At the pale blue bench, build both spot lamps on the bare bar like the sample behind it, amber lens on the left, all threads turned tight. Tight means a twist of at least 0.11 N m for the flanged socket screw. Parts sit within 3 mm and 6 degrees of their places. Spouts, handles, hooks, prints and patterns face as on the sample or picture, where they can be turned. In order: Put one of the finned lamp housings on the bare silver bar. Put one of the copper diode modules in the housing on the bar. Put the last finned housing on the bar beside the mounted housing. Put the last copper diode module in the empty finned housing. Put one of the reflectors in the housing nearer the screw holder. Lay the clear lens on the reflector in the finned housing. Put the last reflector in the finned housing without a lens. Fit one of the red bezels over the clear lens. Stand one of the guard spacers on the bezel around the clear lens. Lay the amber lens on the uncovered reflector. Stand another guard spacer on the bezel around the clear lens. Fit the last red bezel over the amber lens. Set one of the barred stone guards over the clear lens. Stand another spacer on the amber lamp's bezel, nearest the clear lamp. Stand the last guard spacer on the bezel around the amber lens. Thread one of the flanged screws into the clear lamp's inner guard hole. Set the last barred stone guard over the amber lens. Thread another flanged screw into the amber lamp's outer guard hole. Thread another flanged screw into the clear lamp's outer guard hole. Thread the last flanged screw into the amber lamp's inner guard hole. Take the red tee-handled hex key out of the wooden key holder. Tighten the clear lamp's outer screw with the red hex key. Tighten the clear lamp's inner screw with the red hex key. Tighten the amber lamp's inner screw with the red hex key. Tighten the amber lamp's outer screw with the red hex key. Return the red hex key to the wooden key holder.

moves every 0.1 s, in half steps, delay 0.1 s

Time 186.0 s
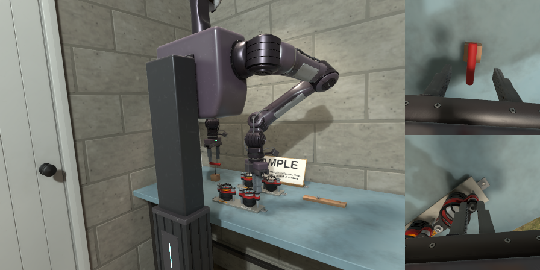C507 R552591484500600500509500400008e613481465 L514579592500600500433500426065e450473579

R501502499501608499500
R500502500501610499500
R500502500501610499500
R501502501501610501500
R501502501503610500500
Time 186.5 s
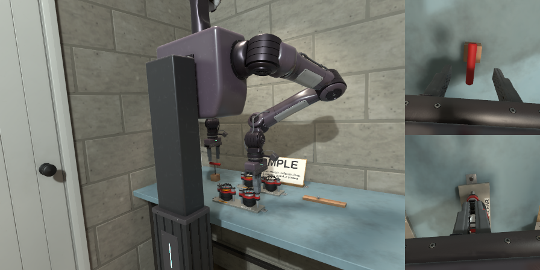C507 R552591484501600500419500442007e614490456 L514578592500600500433500426065e450473579

R503502500501610499500
R504502502501610499500
R504502502501610499500
R504502502501610499500
R504502502501610499500e497518484
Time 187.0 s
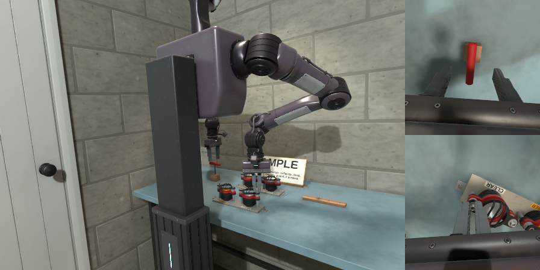C507 R551591484500600499409500541007e613498449 L513579592500600500433500426065e450473579

R506502500501610499500
R506502500500610497500
R506502500500610497500e494516487
R506502500501610499500e500502497
R507502499501610499500
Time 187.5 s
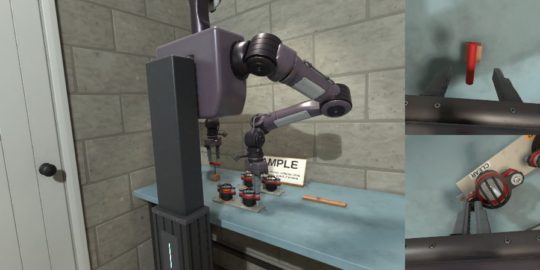C507 R551591484500600499490501599007e612502445 L513578592500600500433500425065e450473579

R507502499500608497500e500498503
R506502497500608497500e498498504
R506502497500610497500e500498503
R506502497499610499500e501500501
R506502497499610499500
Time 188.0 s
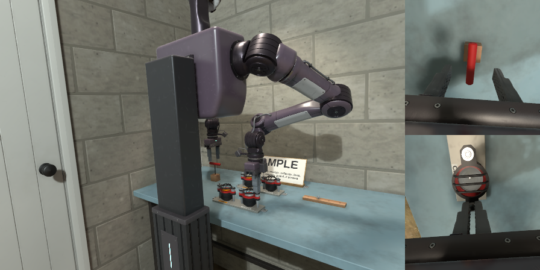C507 R551591485499600500580501559007e611502445 L513579592500600500433500425065e450473579

R504502496500610497500e501500501
R504502496501602499500
R504502496501564499500
hold
R504502496499502499500
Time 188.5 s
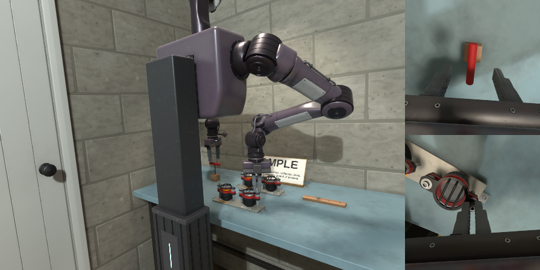C507 R552591485500600500599501483007e611503443 L514579592500600500433500426065e450473579

hold
hold
R500500497500500500500
hold
hold
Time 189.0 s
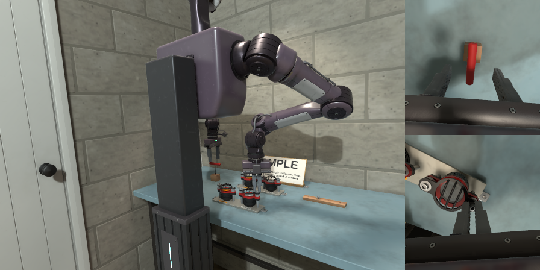C507 R552591485499600500598501482007e611504443 L514579592500600500433500426065e450473579

hold
R500500497500500500500
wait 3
R500500497500498500513
R502500496500494500500
R503500497501484499500
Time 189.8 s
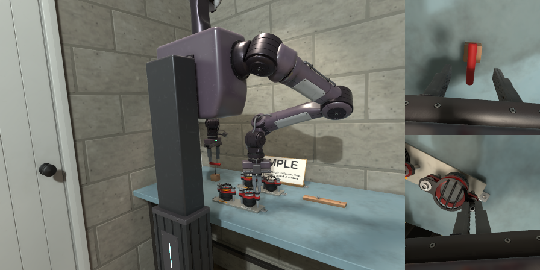C507 R551591485499600500599501484007e611503444 L514579592500600500433500426065e450473579

R504500496501450499500
R500500497500416500500
R499500496500402500500
R499498499500400500500e507476526
R499498499500398500500
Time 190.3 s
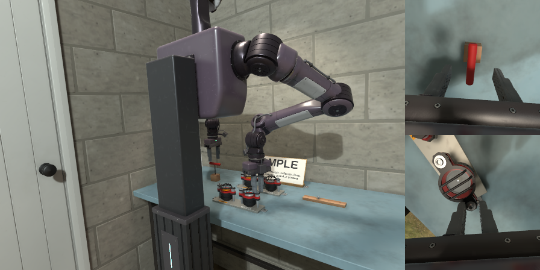C507 R552591484500600500584500554020e612500447 L514579592500600500433500426065e450473579

R500498497500398500500
R500500497500398500500
R500500497500398500500e503474527
R500500497500400500500
R500498497500400500500
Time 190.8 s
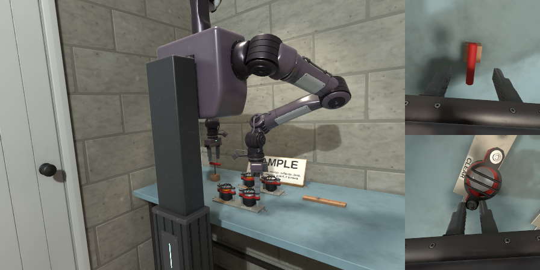C507 R552591484500600499503501600020e613493454 L514578592500600500433500425065e450473579

R500498497500398500500
R499500499500398500500e500474527
R500500497500398500500
R501498499500398500500
R500498497500398500500e497468530
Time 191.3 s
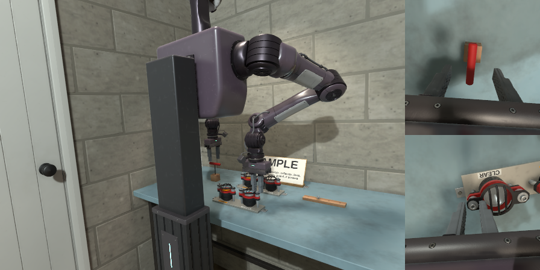C507 R552591485501600500419501559020e613487461 L514579592500600500433500426065e450473579

R499500499500398500500
R499500499500400500500
R500498497500400500500e500490506
R500498497500398500500e505504490
R500500497499398501500e503498497
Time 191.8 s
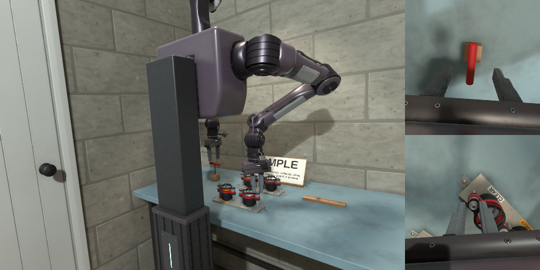C507 R552591485501600500406501467020e612482465 L513579592500600500433500425065e450473579

R499500496499398501500e501496501
R500498497500398500500e501494501
R500498497500398500500e503500494
R499500499500398500500e503500497
R500500497500400500500e502502496
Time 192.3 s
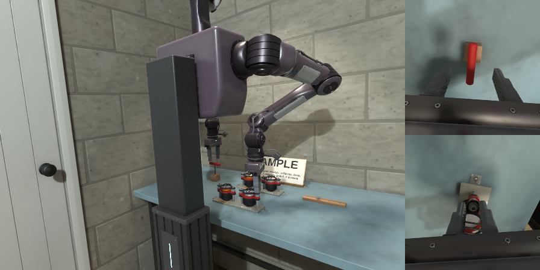C507 R552591485501600500474500404020e612482465 L514579592500600500433500426065e450473579

R500500497500398500500
R500500497500398500500
R499498499500406500500
R499498499499442501500
R500500497500480500500
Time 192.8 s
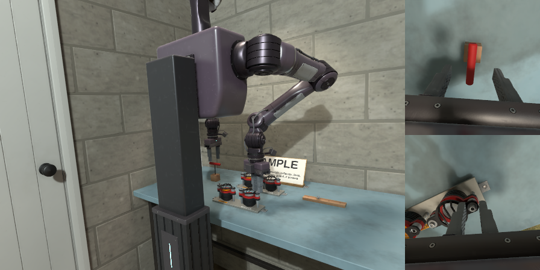C507 R552591485500600500553500415020e611477470 L513579592500600500433500426065e450473579

hold
R502500496500500500500
hold
R501498499500502500487
R499498499500504500500
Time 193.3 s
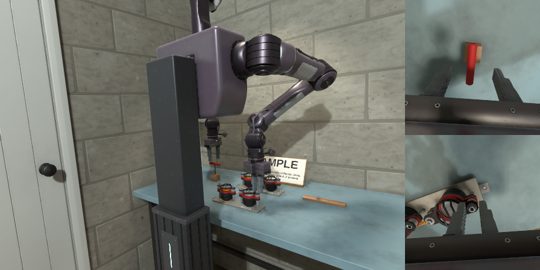C507 R552591485500600500554500416020e611477470 L514579592500600500433500426065e450473579

R499498499500514500500
R500500497501552501500
R500500497501590501500
R499500499501606499500
R499500499500608500500
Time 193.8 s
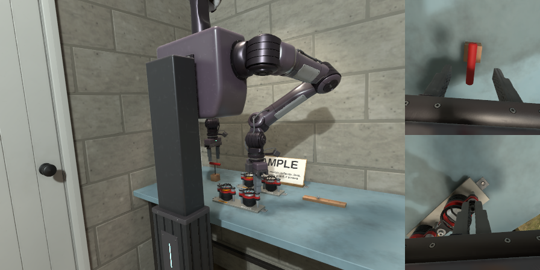C507 R552591484500600500499500400008e613482465 L514578592500600500433500425065e450473579

R499500499501610501500
R500500500503610500500
R500500500501610499500
R500502503501610499500
R500502503503610500500
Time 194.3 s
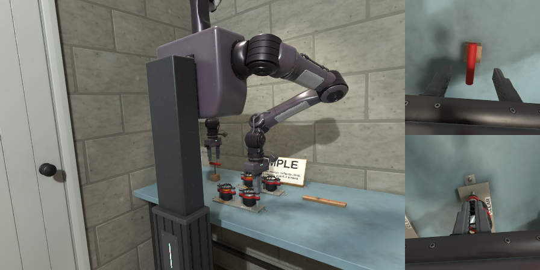C507 R552591484501600500413500450008e613491456 L514578592500600500433500425065e450473579

R503502503503610500500
R503502503501610499500
R503502503501610499500e497522481
R504502504501610499500
R506502503501610499500
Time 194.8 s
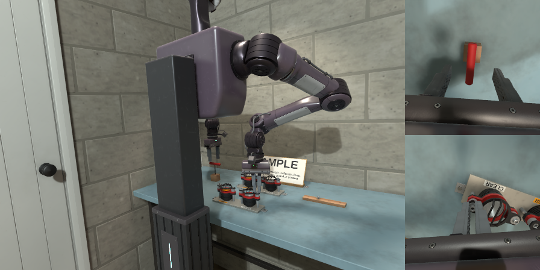C507 R551591484500600499413500550008e613498449 L513579592500600500433500426065e450473579

R506502503503610497500
R507502502503610497500
R507502502501610499500e496512487
R508502500501610499500e500498500
R508502500500610497500e501498501
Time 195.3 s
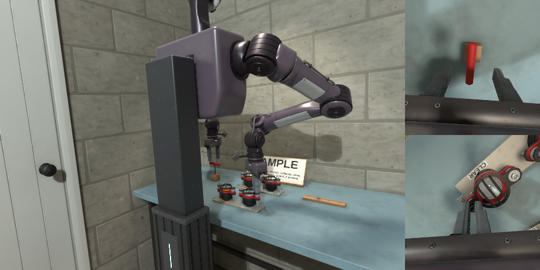C507 R551591484499600500499500600008e611502445 L513578592500600500433500425065e450473579

R509502498500610497500e501496504
R509502498500610497500e499502499
R507502496500610497500e501498501
R507502496500610497500e500500500
R507502496499610499500e501500501
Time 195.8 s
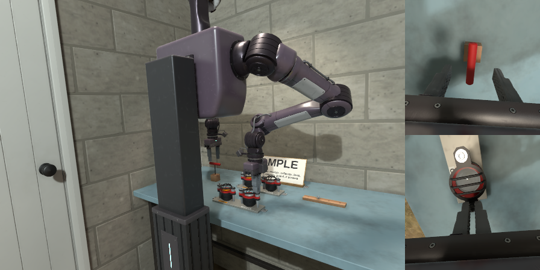C507 R551591485500600500586500551008e611502445 L513579592500600500433500425065e450473579

R506502495499610499500e501500501
R506502495500602497500e497506494
R505502493500562497500e497506494
R503502494500522500500
hold
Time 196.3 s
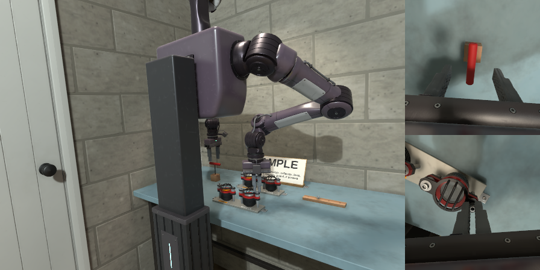C507 R552591485499600500598501483008e611503443 L514579592500600500433500426065e450473579

hold
R500500497500500500500
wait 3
R500500497500500500500
hold
hold
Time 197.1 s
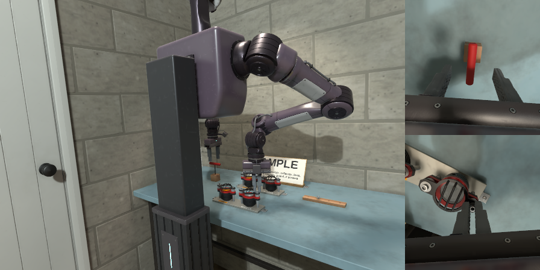C507 R552591485499600500598501482008e611503443 L514579592500600500433500426065e450473579

hold
R500500497500498500512
R502500496500494500500
R503500494500484497500
R503500494500446497500
R503500494499410499500
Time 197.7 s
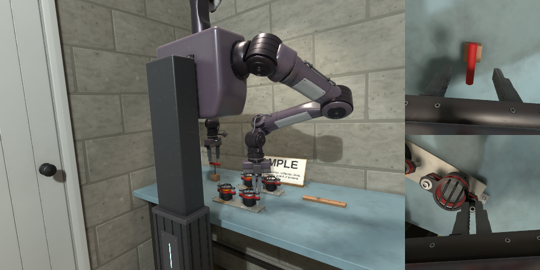C507 R552591485500600500600500502020e611503444 L513579592500600500433500425065e450473579

R500500497500394500500e509476525
R499500499500390500500
R499498499500390500500
R500498497500390500500
R500498497500390500500e504472526
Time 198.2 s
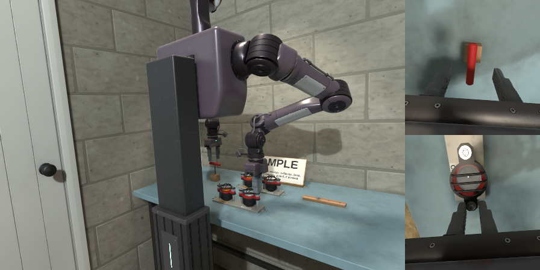C507 R552591485500600500559500581020e613498449 L514579592500600500433500426065e450473579

R499498499500392500500
R500500497500392500500
R500500497500390500500
R500498497500390500500e500466533
R500498497500390500500
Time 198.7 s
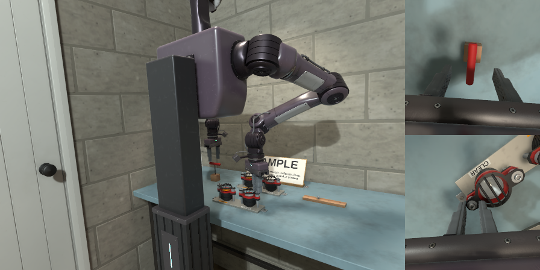C507 R552591484501600500451500587020e613489458 L514579592500600500433500426065e450473579

R499500499500390500500
R500500497500392500500
R500498497500392500500
R500498497500390500500e498482515
R500500497500390500500e500488508
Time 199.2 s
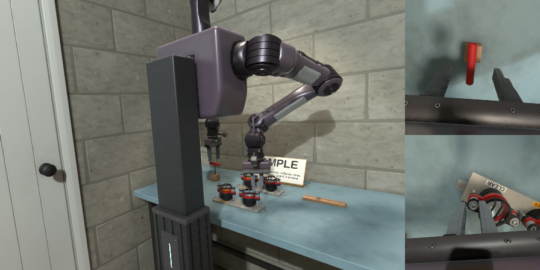C507 R552591485501600500400501501020e612482465 L514579592500600500433500426065e450473579

R500500497500390500500e500498500
R499498499500390500500e502502496
R500500497500390500500e501498499
R500500497500390500500e502500496
R499498499500392500500e500498500
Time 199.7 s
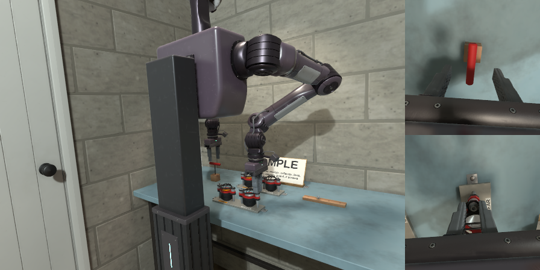C507 R552591485500600501449501414020e612482465 L514578592500600500433500425065e450473579

R500498497500392500500e500498500
R500500497500390500500
R500500497500390500500
R500498497500398500500
R500498497500436500500
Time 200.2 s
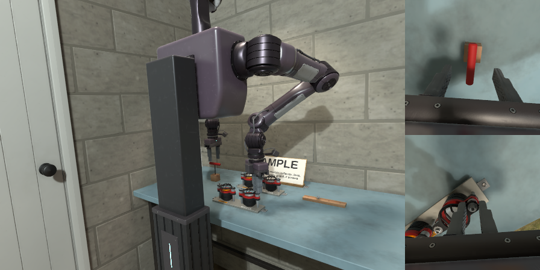C507 R552591485500600501546501411020e611477470 L514578592500600500433500426065e450473579

hold
R500500497500498500500
hold
R500500497500502500488
R499500499500504500500
